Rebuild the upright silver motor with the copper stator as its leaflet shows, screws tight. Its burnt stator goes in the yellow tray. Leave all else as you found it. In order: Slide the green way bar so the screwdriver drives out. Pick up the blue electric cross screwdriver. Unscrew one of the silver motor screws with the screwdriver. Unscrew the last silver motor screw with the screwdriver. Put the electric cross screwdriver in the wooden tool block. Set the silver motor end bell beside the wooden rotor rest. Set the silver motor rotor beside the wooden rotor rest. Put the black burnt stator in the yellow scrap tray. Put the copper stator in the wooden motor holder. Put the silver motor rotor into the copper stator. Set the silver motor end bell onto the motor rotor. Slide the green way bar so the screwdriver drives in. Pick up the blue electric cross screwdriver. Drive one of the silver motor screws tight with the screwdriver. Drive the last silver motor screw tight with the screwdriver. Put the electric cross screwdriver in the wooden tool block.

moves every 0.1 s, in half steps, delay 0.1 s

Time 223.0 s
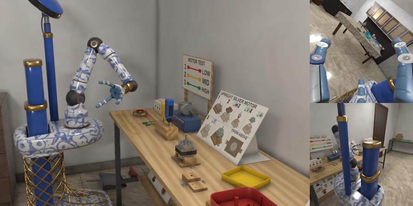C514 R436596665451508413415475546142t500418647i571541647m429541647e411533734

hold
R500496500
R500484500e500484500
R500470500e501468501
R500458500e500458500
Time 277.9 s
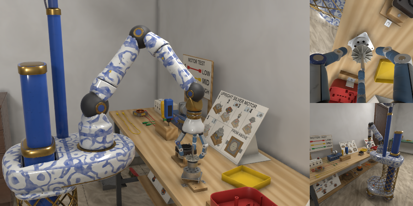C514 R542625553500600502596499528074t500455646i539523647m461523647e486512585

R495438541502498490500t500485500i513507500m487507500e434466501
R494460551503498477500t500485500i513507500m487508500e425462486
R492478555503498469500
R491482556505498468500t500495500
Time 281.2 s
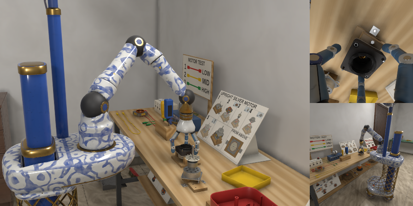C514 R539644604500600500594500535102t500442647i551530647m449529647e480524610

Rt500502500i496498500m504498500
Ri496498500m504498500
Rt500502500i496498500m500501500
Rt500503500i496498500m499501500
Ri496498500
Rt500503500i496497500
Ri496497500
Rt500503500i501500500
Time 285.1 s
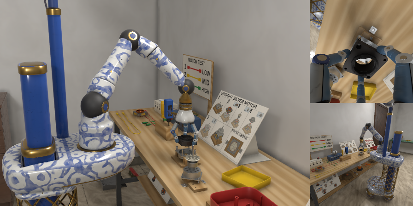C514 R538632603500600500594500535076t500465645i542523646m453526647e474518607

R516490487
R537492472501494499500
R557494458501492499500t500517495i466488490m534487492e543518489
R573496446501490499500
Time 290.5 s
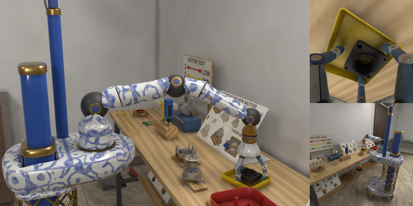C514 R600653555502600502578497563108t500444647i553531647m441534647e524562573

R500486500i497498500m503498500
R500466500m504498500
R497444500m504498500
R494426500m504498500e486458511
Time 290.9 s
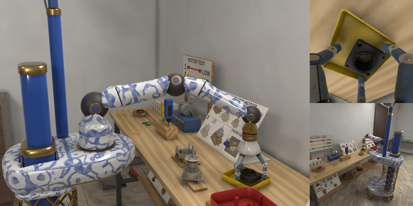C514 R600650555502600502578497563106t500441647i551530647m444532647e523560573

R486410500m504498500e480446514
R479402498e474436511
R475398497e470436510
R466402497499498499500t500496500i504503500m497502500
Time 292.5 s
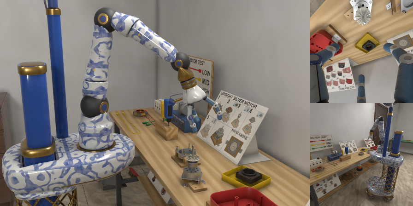C514 R550591548540592496560477576110t500437647i555532647m446532647e454496562

hold
hold
hold
hold
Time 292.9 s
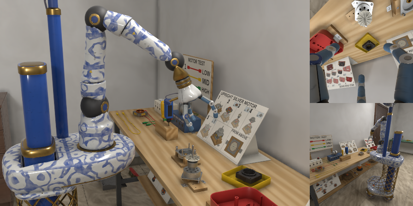C514 R548590548542591496559476577110t500437647i555532647m446532647e449495555

B500501500
B501506500
B501514500
R499498504499500499500 B502521500
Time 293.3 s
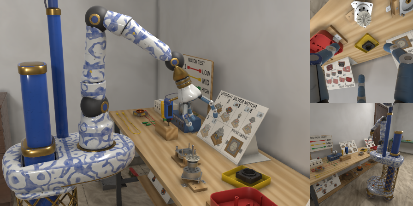C514 R547590550541591496560476577110t500437647i555532647m446532647e449495558

R497498503 B503528500
B504534499
B504540499
B505545500
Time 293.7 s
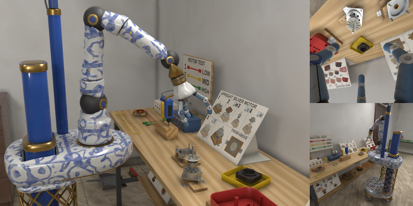C514 R543590562542591495560476577110t500437647i555532647m446532647e445495567

B505549500
B505553499
B506555499
B506556499
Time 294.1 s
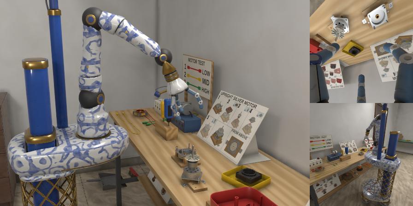C514 R536590587542591495560476577110t500437647i555532647m446532647e438495594

B506556499
B506555500
B505553500
B505549499
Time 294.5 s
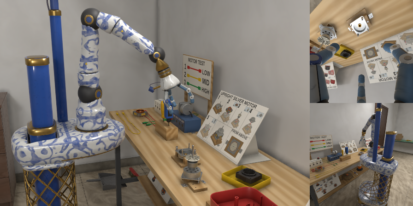C514 R530590607542591495560477577110t500437647i555532647m446532647e432495612

B505545499
B504540500
B504535500
B503529500
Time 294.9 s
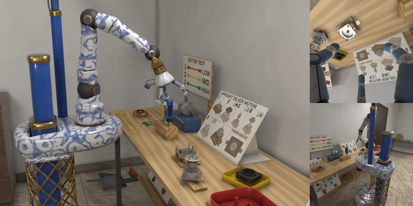C514 R525590626542591495560477577110t500437647i555532647m446532647e427495631

B502521500
B501514499
hold
hold
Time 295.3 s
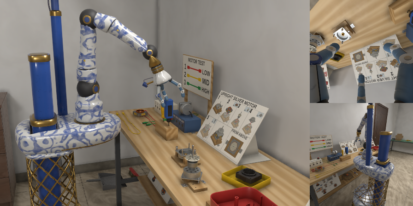C514 R523590633542591495560477576110t500437647i555532647m446532647e424495641

hold
hold
hold
hold
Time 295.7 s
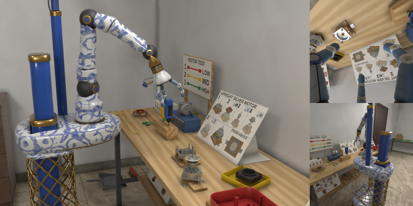C514 R523590633542591495560476576110t500437647i555532647m446532647e424495641

R498500510500498500500
R495498524500494500500
R490496544500488500500
R485496565503484500500
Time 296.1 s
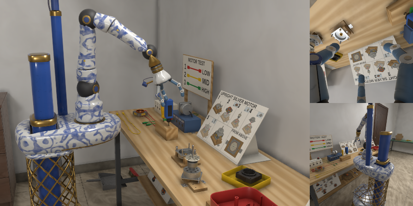C514 R522590637542591496557476578110t500437647i555532647m446532647e423495640

R482496582503480500500
R480494595501476501500
R479494599501474501500
R479496599503474500500
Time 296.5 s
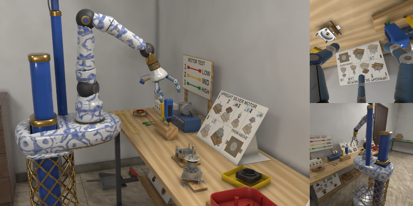C514 R518589659542591505542476587110t500437647i555532647m446532647e421495637

R478498597503474500500
R476500599503474500500
R476502599503476500500
R475506597503476500500
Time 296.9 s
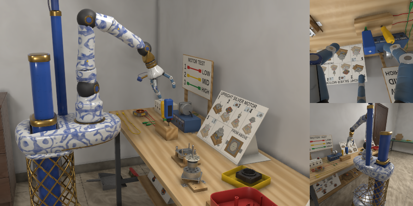C514 R513589679540591513527475593110t500437647i555532647m446532647e421495639

R472510597501474501500
R471514596501474501500
R468518596501474501500
R468518593501474501500
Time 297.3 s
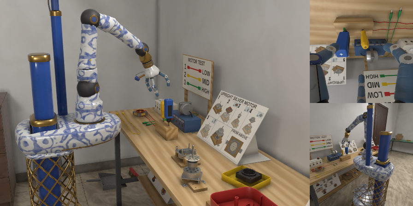C514 R506592704536591521507475597110t500437647i555532647m446532647e424495650

R468520593501474501500
R468522596501476501500
R469522594501476501500
R469524594501474501500e503514564
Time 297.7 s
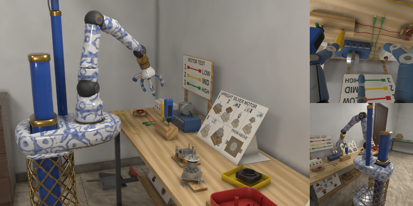C514 R499597725530591527489476596110t500437647i555532647m446532647e426497662

R469526592499476501500
R471530593496478504500
R472534592494478506500
R473538590493478504500
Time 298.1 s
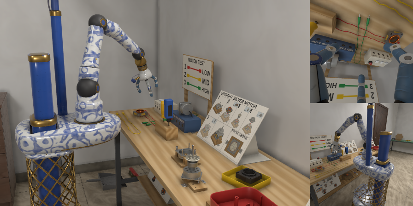C514 R492603744524593528475478594110t500437647i555532647m446532647e427501674

R473542590491480506500
R473546590487480507500
R476548587486480508500
R476548587486482508500
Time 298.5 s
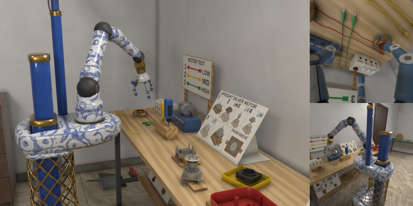C514 R485614766514597521460486590110t500437647i555532647m446532647e432514696

R476550587487482507500e513576579
R475552586487482507500e513584577
R478560580486484508500e519598574
R484568572486484508500
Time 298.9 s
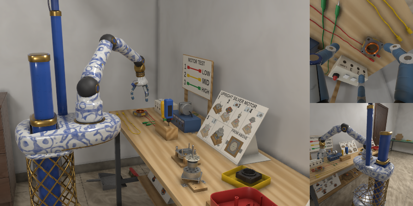C514 R479627784505599510449494586110t500437647i555532647m446532647e435533714

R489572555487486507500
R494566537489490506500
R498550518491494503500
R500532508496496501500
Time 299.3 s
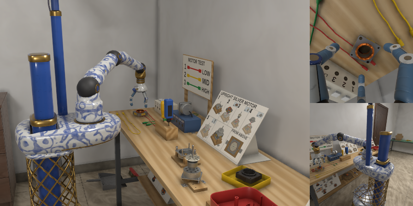C514 R477640792500600501442500582110t500437647i555532647m446532647e440551722

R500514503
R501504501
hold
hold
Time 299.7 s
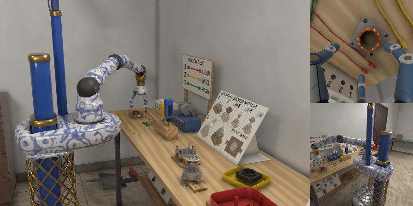C514 R477643793500600500441500581110t500437647i555532647m446532647e441557723

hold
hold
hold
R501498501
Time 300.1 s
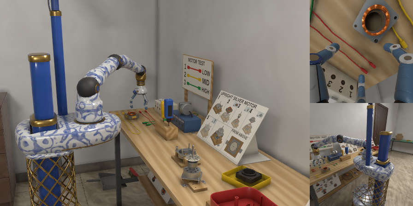C514 R477643793500600500441500581110t500437647i555532647m446532647e441557723

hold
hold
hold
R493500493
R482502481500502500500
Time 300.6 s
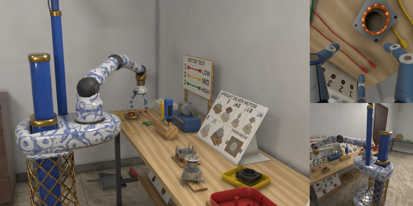C514 R477642793500600500441500581110t500437647i555532647m446532647e441557723

R468500464500504500500
R454500450500506500500
R448500441500508500500
R450500446500508500500
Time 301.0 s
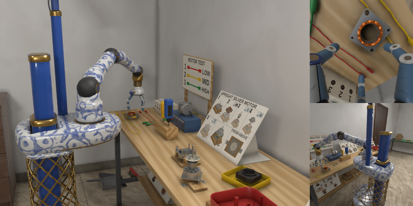C514 R470643786500600500444500583110t500437647i555532647m446532647e435545720

R464500460
R479500476497504500500
R490500487
hold
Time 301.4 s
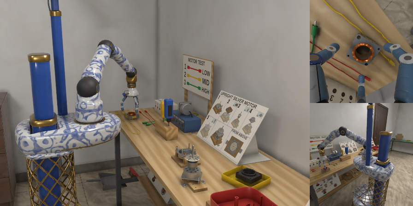C514 R462643778500600501448500585110t500437647i555532647m446532647e430535716

hold
hold
R500510503
R499522504t500501500i499499500m501499500
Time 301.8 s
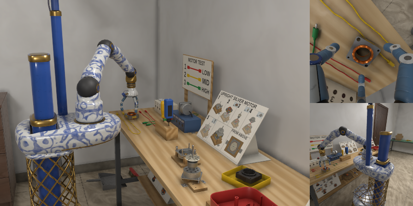C514 R462643777500600500448500585110t500437647i555532647m446532647e429535716

R500538503
R500546503e498528516
R500540503
R500526500
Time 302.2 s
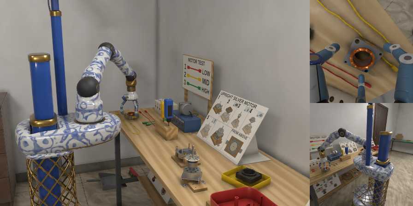C514 R462651778500600499448501585108t500438647i554531647m446531647e430540719

R500512497
hold
R500500500
Rt500502500i499499500m502499500
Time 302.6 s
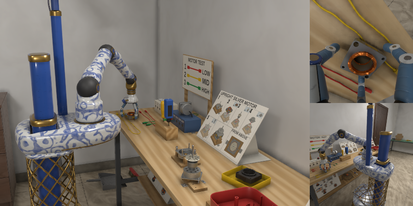C514 R462655778500600500448500585108t500438647i554531647m446531647e430542720

Rt500504500i497498500m504498500
hold
Rt500503500i497498500m504498500
Rt500502500i496498500m504498500
Rm504498500
Rt500502500i496498500m504497500
Rt500503500i496498500m499500500
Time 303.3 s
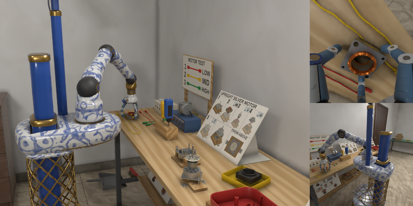C514 R462655778500600500448500585097t500443647i549528647m452528647e430542720

Rt500503500i496498500m499500500
Rt500503500i496498500
Rt500503500i501500500
Ri501500500
Rt500503500
Rt500504500
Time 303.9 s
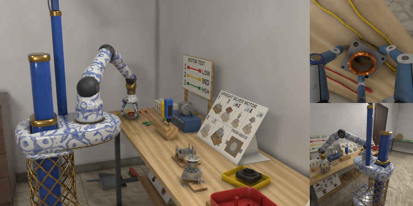C514 R462655778500600500448500585092t500448647i547527647m451528647e430542720

Rt500504500
Rt500504500
Rt500505500
Rt500505500
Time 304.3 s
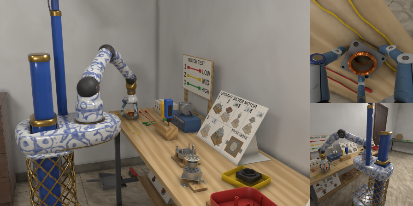C514 R462655778500600500448500585089t500453647i547527647m451528647e430542720

Rt500505500
Rt500505500
Rt500504499i495497500m505497500
Rt500513497i482490498m518490498
Rt500522493i471483493m530483494
Rt500525492i468482491m532482492
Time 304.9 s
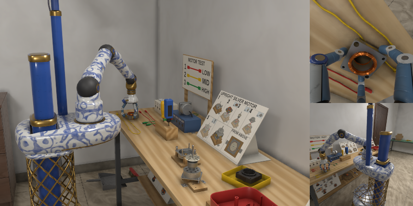C514 R462655778500600500448500585081t500458646i544525647m454526646e430542720

hold
Ri469484492
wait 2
R500490500
R500482500
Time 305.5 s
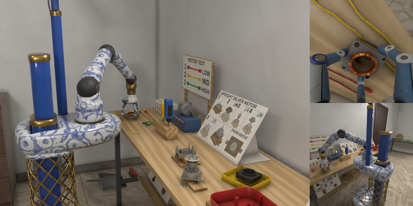C514 R462655778500600500448500585079t500460646i544524646m454525646e430542720

R500470500t500519494i468485491m532485492
R500458500
R499446499t500517495i467486491m533486492
R500446500
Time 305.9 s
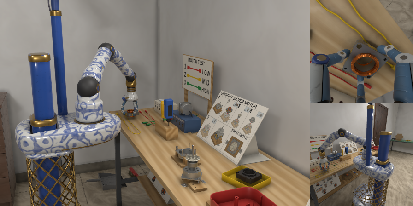C514 R462649778500600500448500585075t500464645i544523647m454524646e430539719

R500460500
R500474500i467486491m534487492
hold
hold
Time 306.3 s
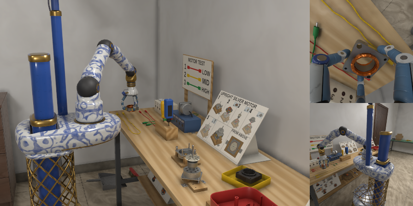C514 R462641778500600500448500585075t500464645i544523647m454524646e429535716

Rt500516495i466487491m534487492
R500496500501500501500
hold
R500492497
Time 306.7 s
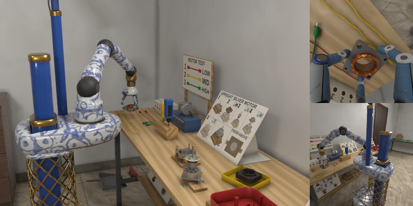C514 R462641778500600500448500585075t500464645i544523647m454524646e429535716

R502486493i466488490m535488491
R506474486501504499500
R512456472503508500500
R515436461503510503500
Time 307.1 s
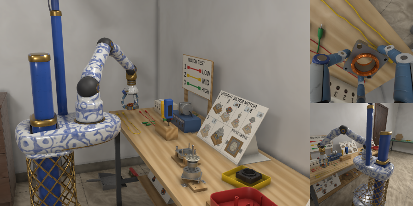C514 R463636775500600501450499587075t500465645i544524646m454525646e429530713

R520422449501512501500t500515495i465488490m536487491e493444453
R523414444501514501500e491440448
R525412439501514501500
R529416432501516501500t500514496i465489490
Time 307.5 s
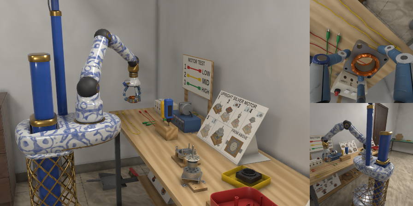C514 R467621765499600503458497591075t500465645i544524646m454525646e428520704

R531426425501520501500
R534434420501522501500
R536442414500524500500t500513496m536488491
R538452410499526501500
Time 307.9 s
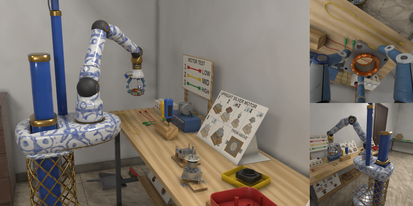C514 R474606748500600505472495596075t500465645i544524646m454525646e428508689

R538458407499528501500
R539460406500528500500
R539464406500526500500
R539468406497526500500
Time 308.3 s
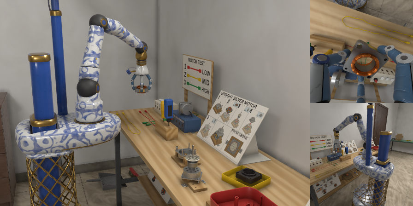C514 R483597728500600506493494600075t500465645i544524646m454525646e428501674

R541472404497528500500t500512497i464490490m536489491
R539476403499528501500
R541482401499528501500
R542488403500528500500i465491491
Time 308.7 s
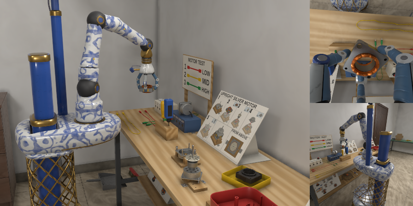C514 R493592703501600505516495599076t500465646i544524646m454525646e428497660

R542492403500528500500m536490492
R542494403499528501500t500511497
R542496403499528501500
R542498403499528499500i464490490m537490491e507502499
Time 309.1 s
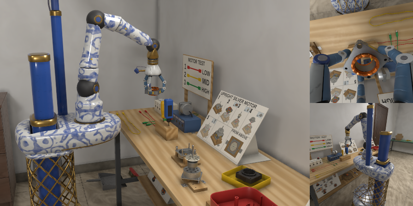C514 R501591684501600505535495594076t500465646i544524647m454525647e429496656

R542498403499528499500
R541498404499528499500i464491490
R544504404500528500500
R544510404500528500500t500510497m536491491
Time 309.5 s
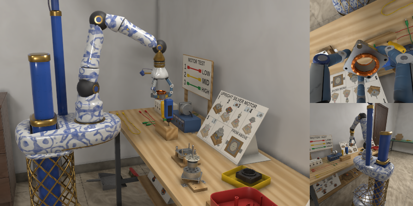C514 R510592662502600505554495584076t500465646i544524646m454525646e432497657

R542518409499528499500
R542524409499528499500
R544530410499530499500i465492490
R543536413499530499500
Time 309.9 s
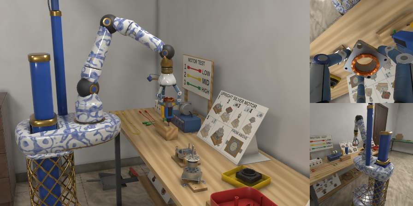C514 R520597641502600504571495570076t500465646i543524646m454525646e444501661

R542540414499528499500t500509497i464492490m536492491
R542542414499528499500t500509498i464491490m537492491
R542544414499528499500e577546487
R541546418500528497500t500508498i464492490e574550481
